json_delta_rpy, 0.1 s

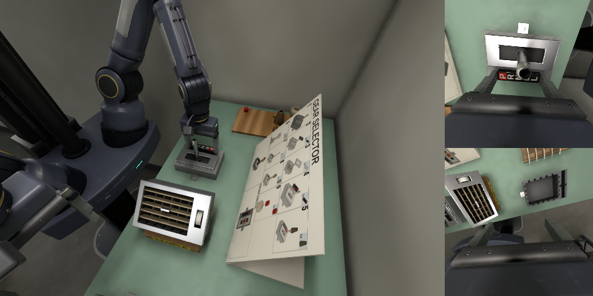R 379 -220 284, 0 0 -100, 0 -100 0, 110. L 347 205 64, 2 -4 -100, -99 -16 -1, 89. Base. Camera 633 -181 592, -31 58 -75, 89 45 -2

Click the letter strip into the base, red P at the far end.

{"left": {"position": {"x": -1.0, "y": 0.3, "z": 0.1}, "grip": 0.72}}
